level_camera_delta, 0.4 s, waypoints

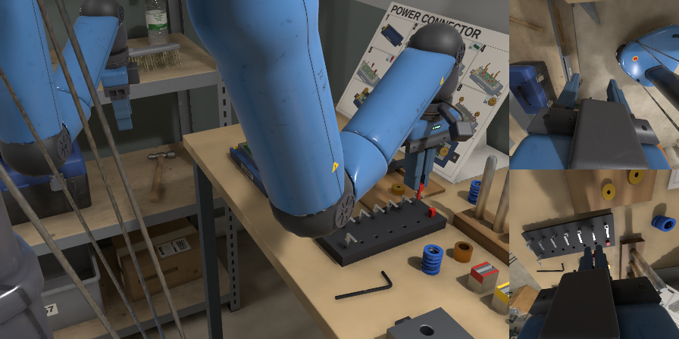R 262 446 731, 2 100 2, 90 -2 44, 8. L -286 439 996, 2 99 11, 21 10 -97, 54. Base. Camera 545, -1 50 87, 100 2 0

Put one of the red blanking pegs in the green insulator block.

R433478554506501497498 L500500500 B500500500
